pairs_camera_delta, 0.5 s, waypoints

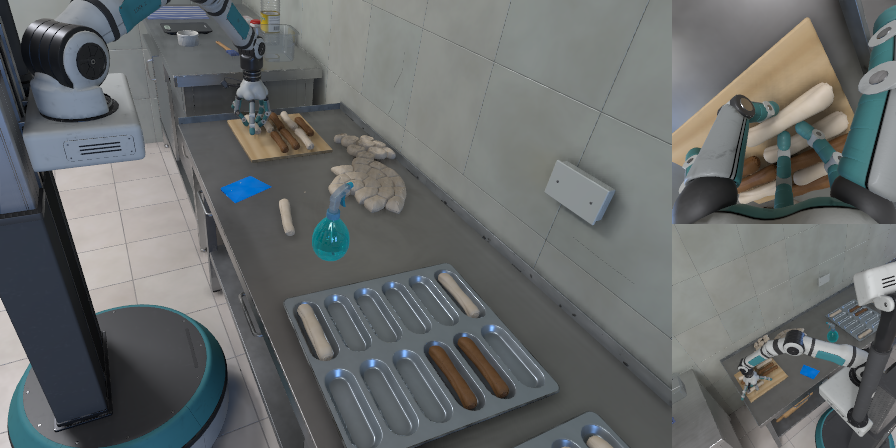R -287 -355 1624, -8 81 58, 90 -18 38, 31, tips 0 -23 147, 112 -36 129, 14 19 147, -14 19 147, -113 -37 129. Base. Camera 1467, 8 -81 -58

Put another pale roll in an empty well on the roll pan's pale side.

position x=+0 y=+0 z=+0 grip=-22 thumb thumb_x=+0 thumb_y=+8 thumb_z=-2 index index_x=-4 index_y=+1 index_z=+4 middle middle_x=-4 middle_y=-5 middle_z=-1 ring ring_x=+4 ring_y=-6 ring_z=-2 little little_x=+4 little_y=+1 little_z=+4
